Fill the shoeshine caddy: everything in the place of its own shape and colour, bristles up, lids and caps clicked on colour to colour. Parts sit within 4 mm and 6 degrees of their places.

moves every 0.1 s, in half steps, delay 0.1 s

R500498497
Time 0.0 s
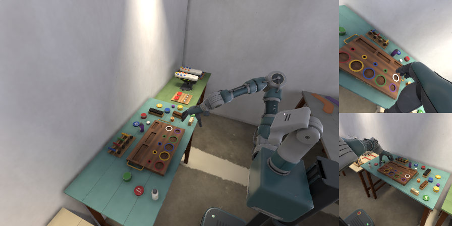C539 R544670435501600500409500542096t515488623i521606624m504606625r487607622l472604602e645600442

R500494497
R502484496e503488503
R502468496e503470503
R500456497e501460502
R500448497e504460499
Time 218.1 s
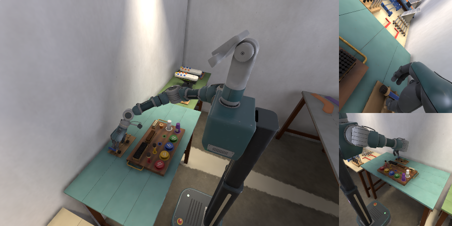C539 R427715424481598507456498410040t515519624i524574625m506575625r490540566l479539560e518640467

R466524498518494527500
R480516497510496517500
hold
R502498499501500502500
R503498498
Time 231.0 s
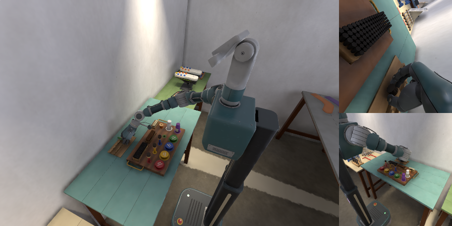C539 R435729445466593515460500408021t515528625i524564626m506565626r490540566l479539560e533652473

Rt501511496i499497498m500496497r500500497l500500497
Rt501514496i499494498m500494497l501500497
Rt501512497r500500497
Rm499493498r500500497l501501498
Rl501500498
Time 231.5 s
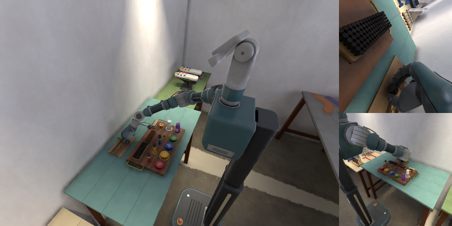C539 R435729445466593515460500408019t515530624i524563625m506565625r490540562l479540556e533652473

Rr500500497l500500498
R502496499r500500497l500500498
R502478499
R503458498499500498500r500501497l500501498e500476520
R510446500492504489500e498468524
R520442503484508479500e500468523
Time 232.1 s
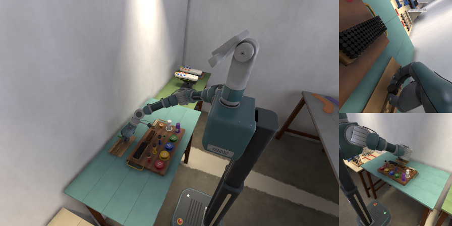C539 R435724445467593514460500408019t515530624i524563625m506564625r490541558l479540553e533649475

R530444507481510474500r500501499l500501498
R537450510480510473500
R543458510478510471500
R547462512478510471500r499501499
R551468512478510471500
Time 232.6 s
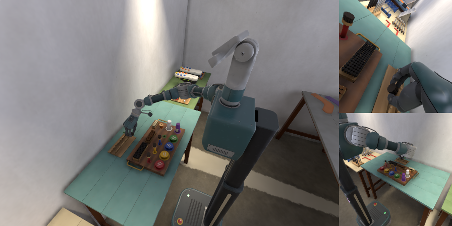C539 R446711447492600498451494413019t515530624i524563625m506564625r490542557l478542551e536642482

R552472513478510471500
R552474513478510471500
R552476513478510471500e519488516
R554476512478510471500
R555478514478512471500
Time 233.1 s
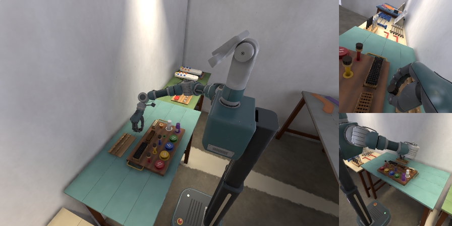C539 R461703451517596477440492420019t515530624i524563625m506564625r490542556l478542551e542639487

R555482514478512471500
R556482515478510471500
R556482515478510471500
R555486514480510470500
R558488514480510470500
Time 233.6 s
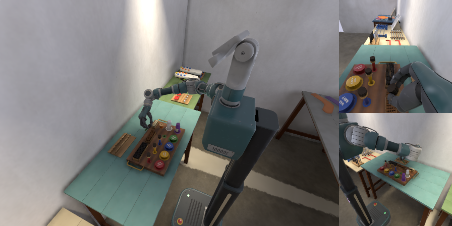C539 R477698455538582456430494429019t515530624i524563625m506564625r490542556l478542551e550638491

R558488514478510471500
R561492514478510471500e530500510
R561496514478510471500t500511497m500493497r500501500e529500508
R560506513478510471500e528506504
R557516512478510471500
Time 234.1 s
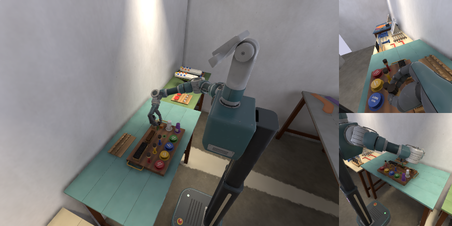C539 R493695458551558437422500437019t515530624i524563625m506564625r490543556l478542551e559638494

R546530511480510473500
R530540507482510476500
R516530501489506486500
hold
hold
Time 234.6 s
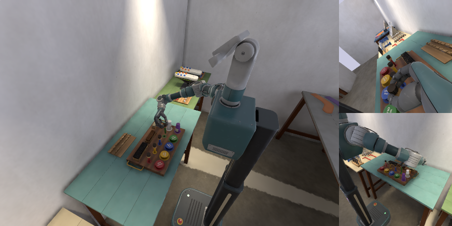C539 R502702461555537426418507443019t515530624i524563625m506564625r490543556l478542551e562644492

hold
R500510490499498508500
R499522486496498515500
R500524487496500511500
R501518494e496522485
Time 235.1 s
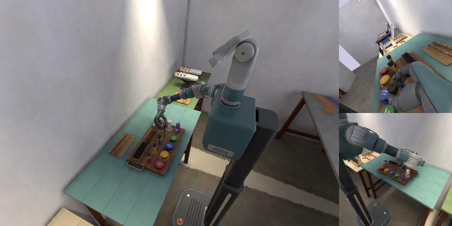C539 R501705459554540426419501442019t515530624i524563625m506564625r490543556l478542551e562646491

R502514496
R500514497
R500516497
R500516497
hold
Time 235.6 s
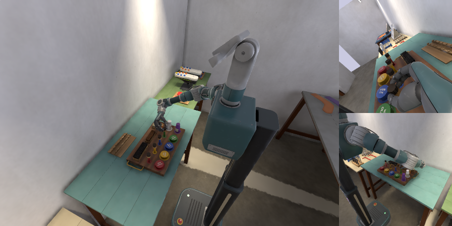C539 R501710459553540425418500442019t515530624i524563625m506564625r490543556l478542551e560650488

hold
R502498496501500502500
hold
hold
Rt500509498i499496499m500495498
Rt500503500i500499500m500498500
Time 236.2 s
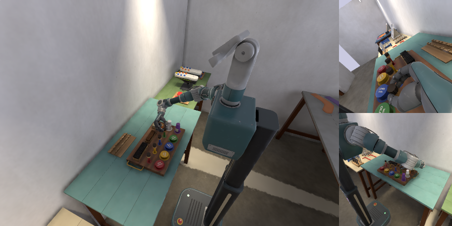C539 R501710459553540425418499442019t515530624i524563625m506564625r490543556l478542551e560651488

Rt500499500i500501500m500501500
Rt500499500i500501500
Rt500498500i500502500m500502500
Rt500498500i500503500m500503500
R500498497t500494500i500506500m500506500r500499501l500499501
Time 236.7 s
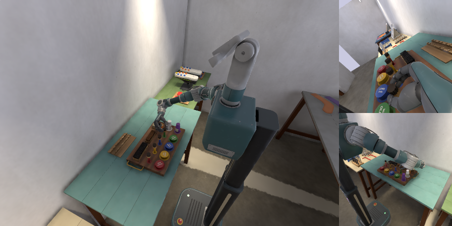C539 R501710459553540425418499442023t515527624i524565625m506566625r490543556l478542551e560651488

R500494497t500489500i500512500m500511500r500500503
R500480497t500484500i500516500m500515500r500499504l500499504
R503462498i500513500m500513500r500499503l501499503
R503440498i500508500r500498506l501499506
R503422498500498500500l500500503
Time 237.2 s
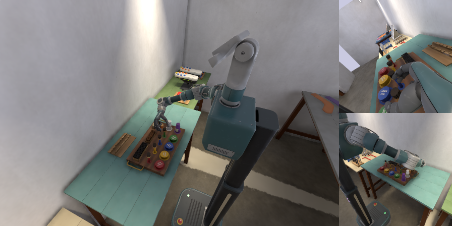C539 R501705459553540425418499442056t515511624i524582625m506583625r490542560l478540554e562649490

R502410496r500499505l500500503
R502406496r500500502l500500502e524456525
R502422496r500500502e520460520
R502444496r500500501
R500470497l501500501
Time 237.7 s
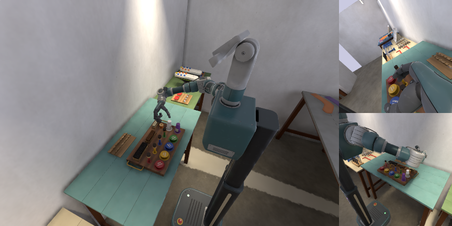C539 R502683458553540426419500441060t515510624i524584625m506584625r490540566l478540559e569638496

hold
hold
hold
hold
hold
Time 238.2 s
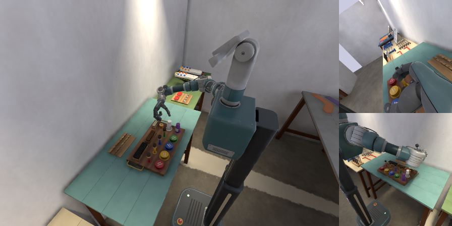C539 R502681459553540426419499441060t515510624i524584625m506584625r490540566l479540559e570637497

hold
hold
hold
hold
hold
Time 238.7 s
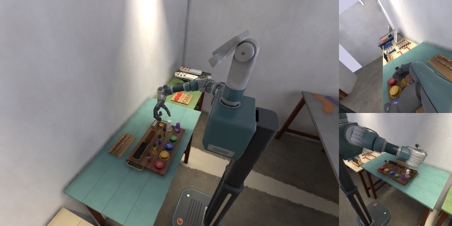C539 R502681458553540426419499441060t515510624i524584625m506584625r490540566l479540559e570637497

done
